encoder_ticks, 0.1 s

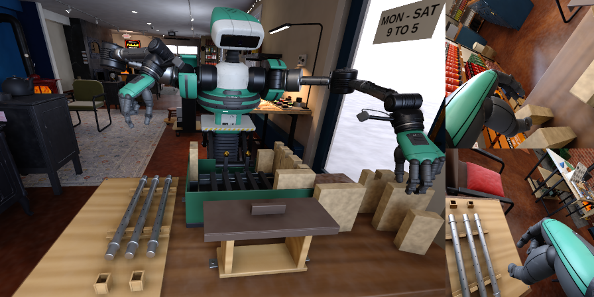R joints 143 73 -123 124 -111 94 -88, 459 -332 284, 1 0 -100, 70 -71 1, 20, tips 15 23 124, 15 71 126, 7 43 74, -10 40 66, -22 39 59. L joints 106 56 -106 69 91 -46 -6, 665 389 183, 6 16 -98, -95 31 0, 41, tips 15 -19 125, 23 -75 125, 6 -75 125, -10 -40 66, -22 -39 60. Torso joints 244. Base. Camera 1072 -157 455, -92 12 -38, 11 99 4
3676,2874,647,3464,787,3117,1044,20,15,23,124,15,71,126,7,43,74,-10,40,66,-22,39,59,3251,2680,847,2835,3085,1526,1981,41,15,-19,125,23,-75,125,6,-75,125,-10,-40,66,-22,-39,60,244,0,0,2048

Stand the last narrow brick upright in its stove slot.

3678,2874,647,3463,788,3118,1043,20,15,23,124,15,72,125,7,44,74,-10,40,65,-22,39,59,3201,2631,875,2686,3161,1541,1826,40,15,-19,124,23,-74,125,6,-75,125,-10,-40,66,-21,-39,60,243,0,0,2048
